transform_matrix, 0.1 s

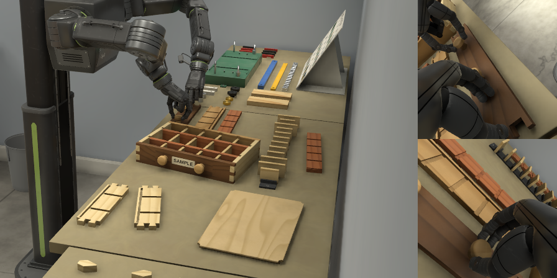R 382 -51 36, 0 0 -100, 100 6 0, 20, tips 14 21 104, 19 54 105, 5 54 105, -8 36 47, -18 35 43. L 379 120 25, 0 6 -100, 0 100 6, 39, tips 13 -13 105, 20 -65 105, 5 -65 105, -8 -34 55, -18 -32 50. Base. Camera 883 -1866 720, -20 91 -38, 97 23 4
right matrix: -0.064 0.998 -0.001 0.382 0.998 0.064 0.002 -0.051 0.002 -0.001 -1.000 0.036; gripper: 0.020; thumb: 0.014 0.021 0.104; index: 0.019 0.054 0.105; middle: 0.005 0.054 0.105; ring: -0.008 0.036 0.047; little: -0.018 0.035 0.043
left matrix: -1.000 -0.001 0.003 0.379 0.000 0.998 0.062 0.120 -0.003 0.062 -0.998 0.025; gripper: 0.039; thumb: 0.013 -0.013 0.105; index: 0.020 -0.065 0.105; middle: 0.005 -0.065 0.105; ring: -0.008 -0.034 0.055; little: -0.018 -0.032 0.050
base: 0.000 0.000 0.000

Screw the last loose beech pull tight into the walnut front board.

right matrix: -0.353 0.936 -0.003 0.382 0.936 0.353 0.001 -0.050 0.002 -0.002 -1.000 0.035; gripper: 0.022; thumb: 0.014 0.020 0.104; index: 0.019 0.056 0.105; middle: 0.005 0.056 0.105; ring: -0.009 0.035 0.047
left matrix: -1.000 0.001 0.002 0.379 0.001 0.997 0.081 0.122 -0.002 0.081 -0.997 0.019; index: 0.019 -0.064 0.105; middle: 0.006 -0.067 0.106
